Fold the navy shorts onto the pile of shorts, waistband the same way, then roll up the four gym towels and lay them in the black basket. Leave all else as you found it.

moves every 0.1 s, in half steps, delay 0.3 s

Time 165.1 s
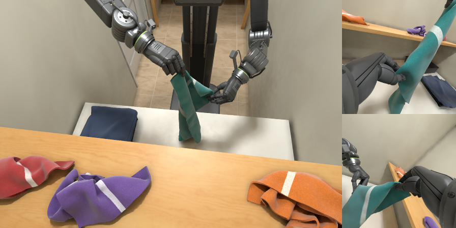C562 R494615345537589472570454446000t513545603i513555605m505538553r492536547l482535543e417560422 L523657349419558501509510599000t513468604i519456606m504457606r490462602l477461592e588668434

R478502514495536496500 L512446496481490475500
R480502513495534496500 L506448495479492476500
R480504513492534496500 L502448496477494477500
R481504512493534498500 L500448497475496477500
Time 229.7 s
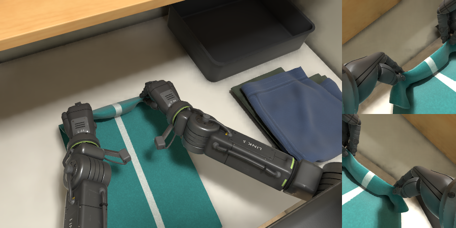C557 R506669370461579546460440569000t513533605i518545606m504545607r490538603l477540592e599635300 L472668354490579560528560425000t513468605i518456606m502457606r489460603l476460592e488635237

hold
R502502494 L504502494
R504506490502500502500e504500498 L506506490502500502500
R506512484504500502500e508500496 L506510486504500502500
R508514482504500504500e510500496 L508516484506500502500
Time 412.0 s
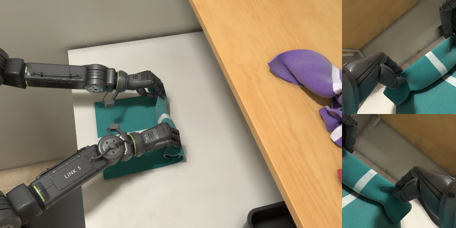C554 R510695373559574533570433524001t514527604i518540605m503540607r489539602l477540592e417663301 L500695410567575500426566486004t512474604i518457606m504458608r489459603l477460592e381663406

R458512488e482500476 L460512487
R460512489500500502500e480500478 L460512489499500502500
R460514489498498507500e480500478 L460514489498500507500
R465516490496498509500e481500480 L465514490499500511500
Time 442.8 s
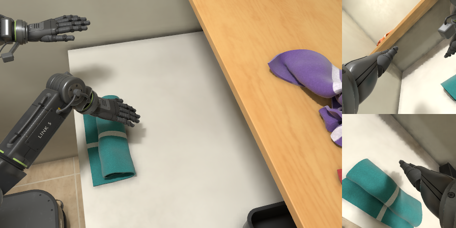C554 R463691381487599502595512528026t552584565i522618584m503628588r485621582l467603572e409652308 L436659423559579515424561480025t547413563i522379581m503371586r485378582l467397571e318653417

Rt464463504i499491504r502486506l505492507
Rt484483497r501491504
Rt492494498l502496503
R500502498500500502500
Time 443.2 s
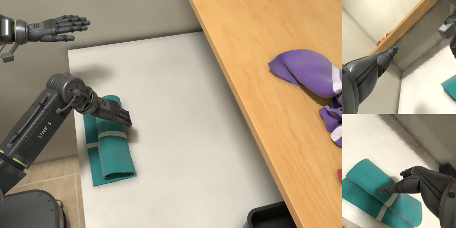C554 R463691381487599502595512528074t533506606i518592603m503593605r489599598l473594581e409652308 L436659423559579515424561480025t547413563i522379581m503371586r485378582l467397571e318653417

R500512500e510496499
R502522501499500504500e518490499
R504534501498500507500e527486499
R504542501498500507500e529484499
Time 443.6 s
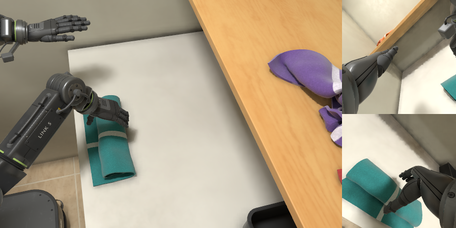C554 R463691381487599502595512528081t514490603i518589604m503590605r490590602l476588585e409652308 L436659423559579515424561480025t547413563i522379581m503371586r485378582l467397571e318653417

R504548499500500506500e528484497
R502546500499500504500e524486498
R499544496e516488498
R499536496e512492499
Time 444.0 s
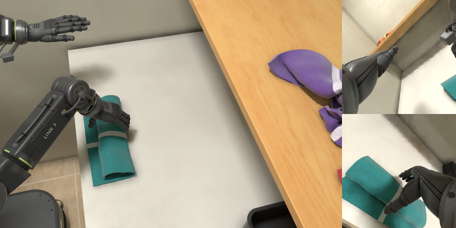C554 R463696382484599500595515527081t513490603i518589604m503590605r490590602l477588586e412650308 L436659423559579515424561480025t547413563i522379581m503371586r485378582l467397571e318653417

R499528496e510492499
R500518498e508494500
hold
hold
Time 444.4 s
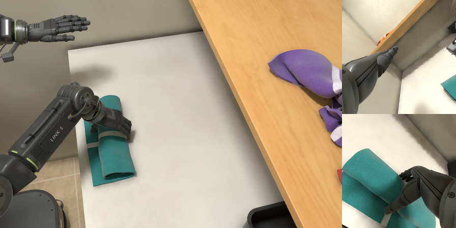C554 R463703382482598500595518527081t513490603i518589604m503590605r490590602l477588586e415648307 L436659423559579515424561480025t547413563i522379581m503371586r485378582l467397571e318653417

hold
hold
Rt499510501i500495501m500494500r500495500l500496502
Rt499516501i500489501m500488500r500489500l500492504
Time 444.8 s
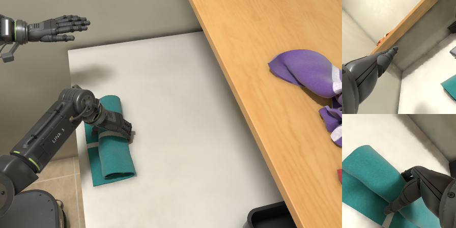C554 R463705382482598500595517527081t513490603i518589604m503590605r490590602l477588586e416648307 L436659423559579515424561480025t547413563i522379581m503371586r485378582l467397571e318653417

Rt500515501i500488500m500488500r500489500l500492504
Rt500513500m500488500r500489500l500494503
Rt500513500i500492499m500488500r500489500l500492502
R497500497t500512500i500488500m500488500r500489500l500489502
R495500497t500506500i500487500m500488500r500489500l500489501
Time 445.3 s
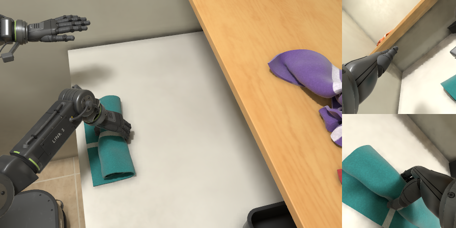C554 R463705382482598500595517527063t512503604i518578606m503580605r490580602l477581589e416648307 L436659423559579515424561480025t547413563i522379581m503371586r485378582l467397571e318653417

Rt500504500i500495500m500495500r500495500l500495500
R495500497i500495500m500495500r500495500l500496500
Rt501508499i500496500r500494500l500493500
R497500497t502524493i500487497m500493498
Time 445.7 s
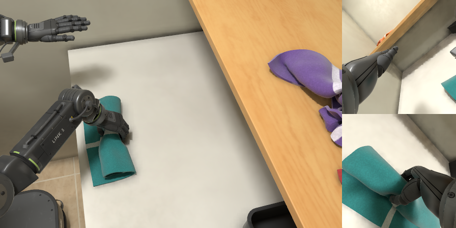C554 R463705382482598500595517527038t513515605i517566605m503566605r490567603l477569592e416648307 L436659423559579515424561480025t547413563i522379581m503371586r485378582l467397571e318653417

Rt504538484i500479494m500489496r500494500l500494500
Rt503528488i500484495m500490497r500495500l500495500
Rt501514495i499490498m500494499r500494499l500495500
Rt500507498i499493499m500497500r500495499l500495500
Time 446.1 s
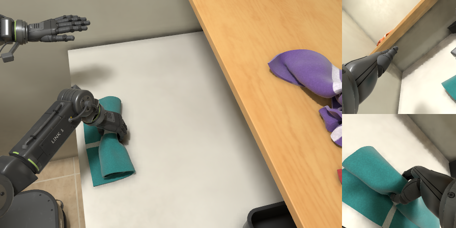C554 R463706382482598500595517527025t513523604i517559605m503560605r490560603l477561592e416648307 L436659423559579515424561480025t547413563i522379581m503371586r485378582l467397571e318653417

Rt499503499i500495499m500497500r500495499
Rt499502500i500495500r500495500l501497500
Rt499501500i500496500m501498500
Rt499501500i500497500
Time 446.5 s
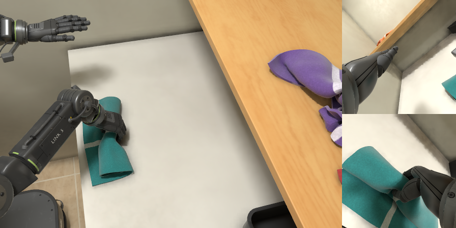C554 R463706382482598500595517527014t514530602i517557604m503556604r490556602l476556592e416648307 L436659423559579515424561480025t547413563i522379581m503371586r485378582l467397571e318653417

Rt499501500l500499500
R500490498501500496500t499500500i500498500
R500472498503500489500i500499500
R501448498507502480500t498500500m500500501
R504424499509502471500l500499500
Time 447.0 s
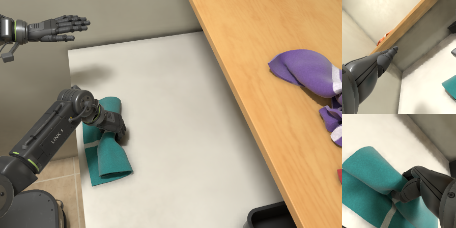C554 R463706382482598500595518527018t514525604i518556605m504555605r490553603l477553592e416648307 L436659423559579515424561480025t547413563i522379581m503371586r485378582l467397571e318653417

R509410494510504465500
R515404486509504463500r500498499
R523404478509504463500e514500459
R529406468509504463500e517496454
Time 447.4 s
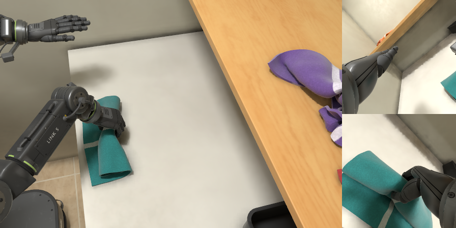C554 R463699382491600503596508527020t514523604i518556605m504555605r490552603l477553592e416649304 L436659423559579515424561480025t547413563i522379581m503371586r485378582l467397571e318653417

R533410461507504463500
R538416453506502466500 L500498498
R542422446505502470500
R546430439504502476500t499501500
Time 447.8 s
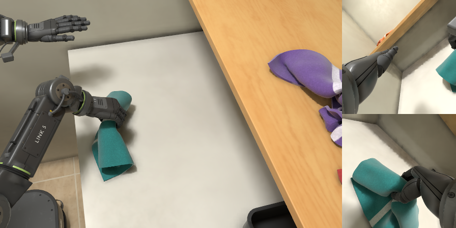C554 R467684379511599507596487525020t513523604i518556605m504555606r490551602l477552592e417650297 L436659423559579515424561480025t547413563i522379581m503371586r485378582l467397571e318653417

R547438432503500481500
R550444428502500483500e521480435
R551448425502500483500e520478431
R551452423502500483500e518476432
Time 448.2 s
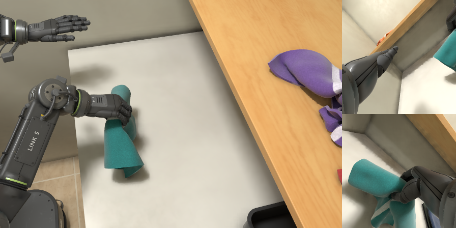C554 R474671372528595510593470523020t513523604i518556605m504555606r490551602l477552592e420648289 L436659423559579515424561480025t547413563i522379581m503371586r485378582l467397571e318653417

R550456421502500483500e511478431
R552458421502500483500e510476432
R552458421502502483500e506474435
R555458422502502483500
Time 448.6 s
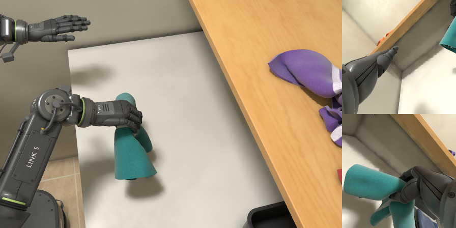C554 R483663360537592511589462523021t513522605i518556605m504555606r490551602l477552592e423645278 L436659423559579515424561480025t547413563i522379581m503371586r485378582l467397571e318653417

R555458424502500485500
R558458426503500487500
R558458426503500489500
R560458425503500489500
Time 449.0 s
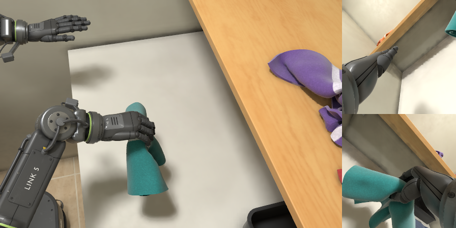C554 R492656347545588512586453522021t513522605i518556605m504555606r490551602l477552592e424641267 L436659423559579515424561480025t547413563i522379581m503371586r485378582l467397571e318653417

R562458427
R562460427502500491500e510462456
R561464431502502491500e509464461
R556468436502502491500
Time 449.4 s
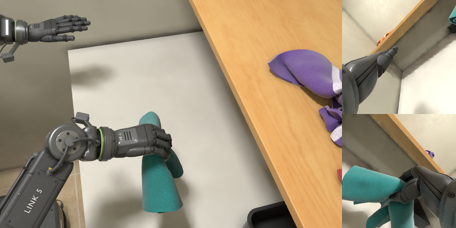C554 R501650336551585513582447521021t513522605i518556605m504555606r490551602l477552592e424636258 L436659423559579515423561480025t547413563i522379581m503371586r485378582l467397571e318653417

R546472447502500491500
R537478458
R524484471501500496500
hold
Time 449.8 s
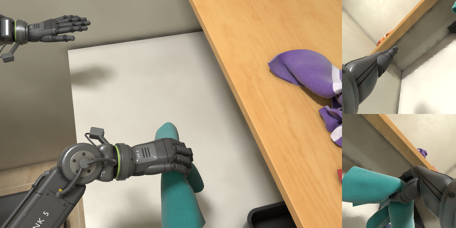C554 R512644324555583514580444520021t513522605i518556605m504555606r490551602l477552592e425631252 L436659422559579515424561480025t547413563i522379581m503371586r485378582l467397571e318653417

hold
hold
hold
hold
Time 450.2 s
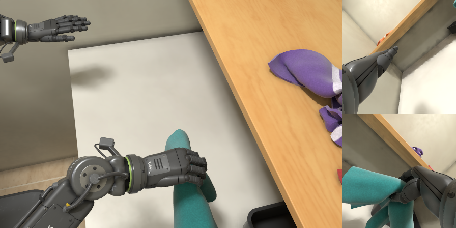C554 R517641319557581515579442520021t513522605i518556605m504555606r490551602l477552592e426628249 L436659422559579515424561480025t547413563i522379581m503371586r485378582l467397571e318653417

hold
hold
R497496503
hold
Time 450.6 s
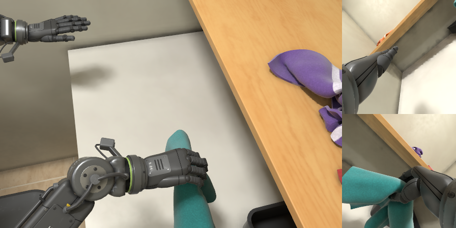C554 R517641318557581514579441520021t513522605i518556605m504555606r490551602l477552592e426628249 L436659423559579515423561480025t547413563i522379581m503371586r485378582l467397571e318653417

hold
hold
hold
hold
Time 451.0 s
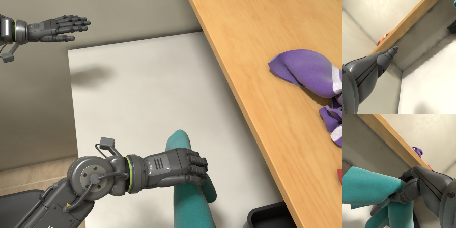C554 R517641319557581515579441520021t513522605i518556605m504555606r490551602l477552592e426628249 L436659422559579515423561480025t547413563i522379581m503371586r485378582l467397571e318653417

hold
R487502505
R475504515
R459508525
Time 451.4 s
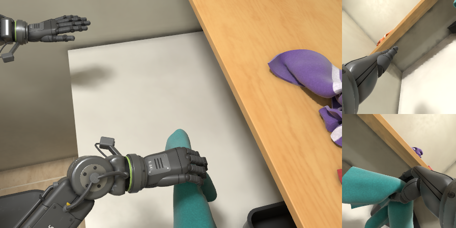C554 R517641319557581515579441520021t513522605i518556605m504555606r490551602l477552592e426628249 L436659422559579515423561480025t547413563i522379581m503371586r485378582l467397571e318653417

R448512532
R441514537
R440516540
R441518544
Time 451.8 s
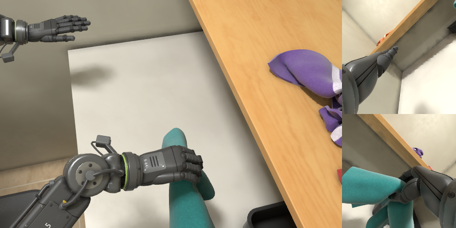C554 R514642321557581514579441520021t513522605i518556605m504555606r490551602l477552592e425629250 L436659422559579515423561480025t547413563i522379581m503371586r485378582l467397571e318653417

R441518544
R441520544e488526519
R441518546
R443520545
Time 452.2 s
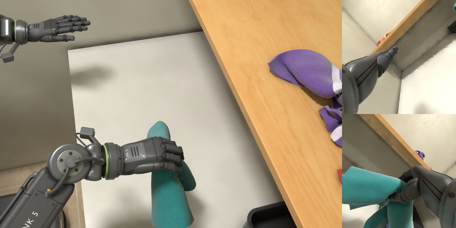C554 R505644327557581515578441520021t513522605i518556605m504555606r490551602l477552592e422634252 L436659423559579515423561480025t547413563i522379581m503371586r485378582l467397571e318653417

R443522545
R443522545
R444522547
R446522549
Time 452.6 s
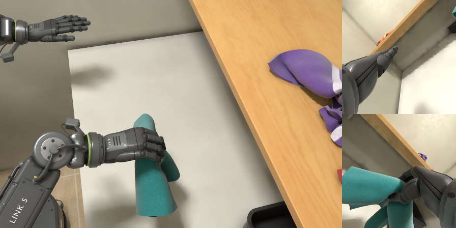C554 R496648334557581514579441520021t513522605i518556605m504555606r490551602l477552592e420639255 L436659423559579515423561480025t547413563i522379581m503371586r485378582l467397571e318653417

R448522548
R449522550e485526537
R449522550501500498500e485524539
R449520552
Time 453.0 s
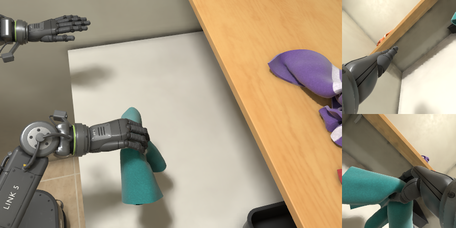C554 R488652342557581514578441520021t513522605i518556605m504555606r490551602l477552592e418644261 L436659423559579515423561480025t547413563i522379581m503371586r485378582l467397571e318653417

R449520552
R449520552501498498500e471532549
R449522552
R451526552
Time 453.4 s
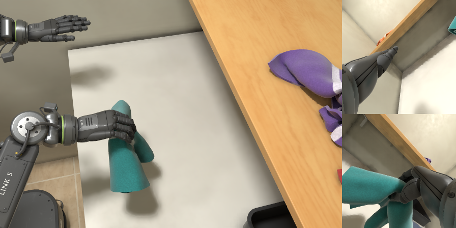C554 R480655350557581515578441520021t513522605i518556605m504555606r490551602l477552592e415648267 L436659423559579515423561480025t547413563i522379581m503371586r485378582l467397571e318653417

R455528551501500496500
R462538547
R471548542501500496500
R484558535501500496500
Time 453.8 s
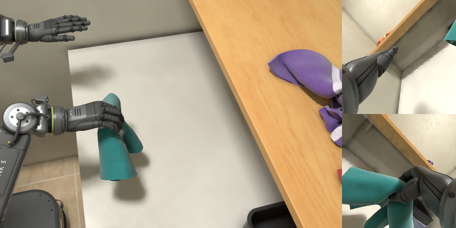C554 R472659359558580515577440520021t513522605i518556605m504555606r490551602l477552592e411653275 L436659423559579515424561480025t547413563i522379581m503371586r485378582l467397571e318653417

R497564528502500493500e487508522
R509566520502500493500e494504518
R520564514502500493500e500500516
R532560511502500493500
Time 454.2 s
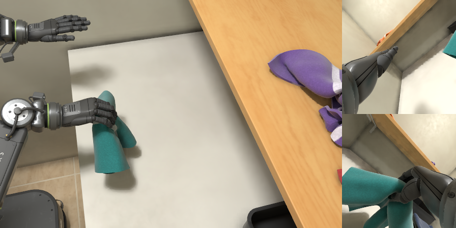C554 R467666366560579515576438520021t513522605i518556605m504555606r490551602l477552592e406656281 L436659423559579515424561480025t547413563i522379581m503371586r485378582l467397571e318653417

R540556511
R544554510501498496500
R544554510501498496500
R541550508
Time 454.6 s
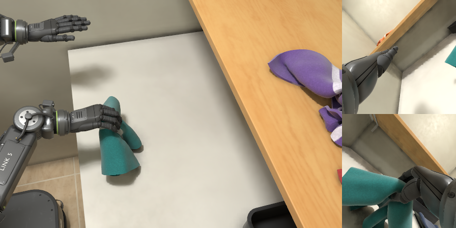C554 R470677370563576516574435519021t513522605i518556605m504555606r490551602l477552592e406657284 L436659423559579515424561480025t547413563i522379581m503371586r485378582l467397571e318653417

R537546507
R526536506
R519528503
hold
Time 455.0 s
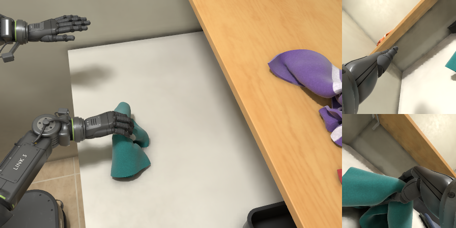C554 R478686372565574517572433519021t513522605i518556605m504555606r490551602l477552592e408656289 L436659423559579515423561480025t547413563i522379581m503371586r485378582l467397571e318653417

hold
hold
R500500498
hold
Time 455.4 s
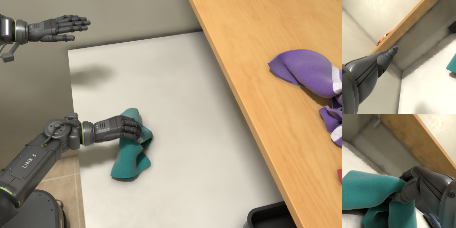C554 R482691373565574517572433519021t513522605i518556605m504555606r490551602l477552592e409655292 L436659423559579515424561480025t547413563i522379581m503371586r485378582l467397571e318653417

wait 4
R499498496
hold
hold
R499498496
hold
hold
hold
R495502497500502506500
R491504496497502513500
R484508494495502522500
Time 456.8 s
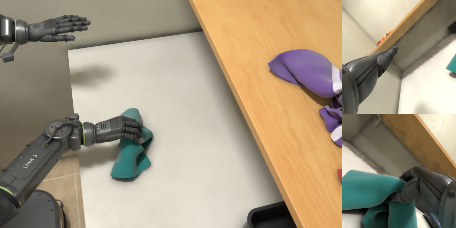C554 R482691372565574517572433519021t513522605i518556605m504555606r490551602l477552592e409655292 L436659423559579515424561480025t547413563i522379581m503371586r485378582l467397571e318653417

R480510493493500529500
R478514493492498533500e506498490
R476516496492498535500e509496494
R478518495492498533500
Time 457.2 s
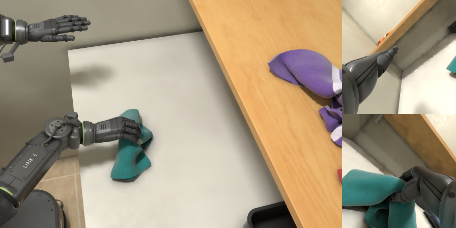C554 R481693372559579515577439519021t513522605i518556605m504555606r490551602l477552592e408655292 L436659423559579515424561480025t547413563i522379581m503371586r485378582l467397571e318653417

R478518495494500533500
R480520495494500533500
R480520495494500533500
R480520495494500533500
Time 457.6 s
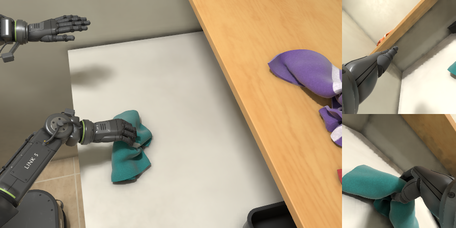C554 R477696371543589512587455522021t513522605i518556605m504555606r490551602l477552592e409655291 L436659423559579515424561480025t547413563i522379581m503371586r485378582l467397571e318653417

R480520495494498533500
R482520494495498530500
R484518494494498526500
R486514495495500522500
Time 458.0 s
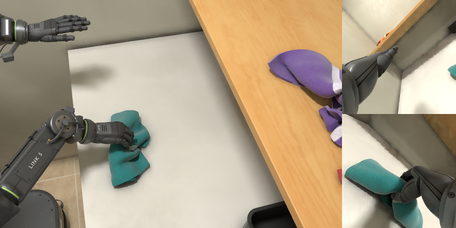C554 R473700370527596509593472523021t513522605i518556605m504555606r490551602l477552592e410654291 L436659423559579515424561480025t547413563i522379581m503371586r485378582l467397571e318653417

R491510496498500515500
R493504498499500511500
R497502497
hold
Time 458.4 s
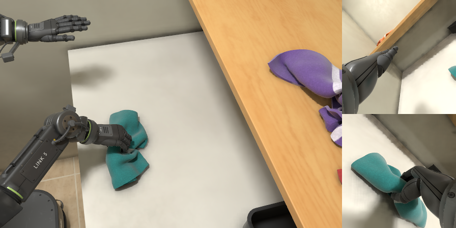C554 R470703370512599506596486525021t513522605i518556605m504555606r490551602l477552592e411654292 L436659423559579515424561480025t547413563i522379581m503371586r485378582l467397571e318653417

hold
hold
Lt502501501i500501502
Lt515516510i499508509m500506505r500502502l500500501
Lt517540525i497519517m500514512r501509509l501502503
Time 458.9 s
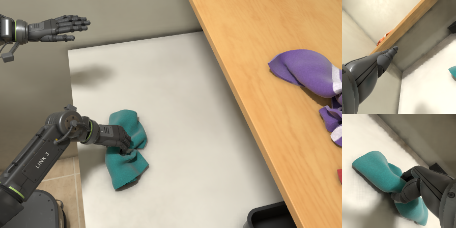C554 R470703370509599506596490525021t513522605i518556605m504555606r490551602l477552592e411654292 L436659423559579515424561480025t547413563i522379581m503371586r485378582l467397571e318653417

Lt500564537i496527519m500527516r503519515l504506507
Lt464576533i497519513m500532513r504525516l507511511
Lt451561518i498514507m500524507r503518510l508513511
Lt464537504r501514506l505509507
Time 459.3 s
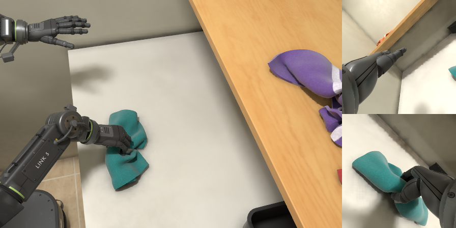C554 R470703370509599506596490525021t513522605i518556605m504555606r490551602l477552592e411654292 L436659423559579515424561480038t563437579i520392594m503381595r486384587l467398573e318653417

Lt484517497l503505504
Lt492507498
Rt500500501i500502500m499502500r500502501l500502500 Lm500501500
R498498499t500489502i500513502m499513501r499514503l499515501
